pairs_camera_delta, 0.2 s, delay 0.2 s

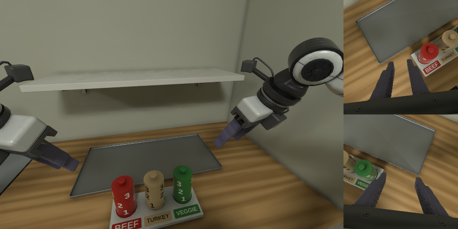R 167 72 433, -25 61 75, 87 -20 45, 68. L -250 114 342, 10 60 79, 98 7 -17, 30. Base. Camera 467, 0 -91 -41

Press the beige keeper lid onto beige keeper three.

R: position x=+0 y=+0 z=+0 rotation rx=+0.0 ry=+0.1 rz=-0.1 | L: position x=-90 y=+7 z=-25 rotation rx=+0.7 ry=-7.3 rz=-3.0
